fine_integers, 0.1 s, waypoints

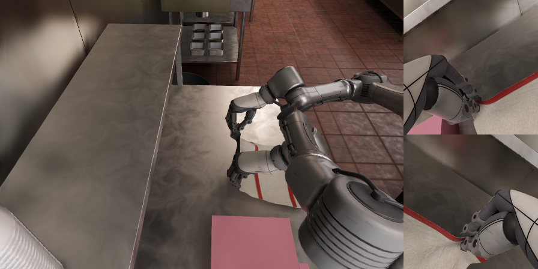R 528 -462 125, 20 9 -98, 98 0 20, 0, tips 17 42 135, 26 53 135, 7 55 137, -11 52 131. L 528 -257 125, 20 -9 -98, -98 0 -20, 0, tips 18 -48 133, 26 -59 137, 6 -54 135, -11 -52 132. Camera 616 230 787, 3 -71 -71, -100 -4 0
52803,-46155,12459,21468,21612,3132,0,1713,4240,13483,2607,5304,13531,746,5461,13669,-1108,5152,13117,52780,-25677,12466,-21433,21668,-3211,0,1820,-4786,13292,2596,-5946,13669,595,-5411,13516,-1111,-5179,13150

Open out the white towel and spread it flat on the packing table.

57603,-46060,8150,21151,21282,3465,0,2394,8943,10618,1693,2769,12122,477,3766,12675,-1109,5148,13118,57460,-25711,8229,-21010,21162,-3953,0,2415,-8744,10823,1928,-3023,12111,525,-4023,12712,-1111,-5281,13155
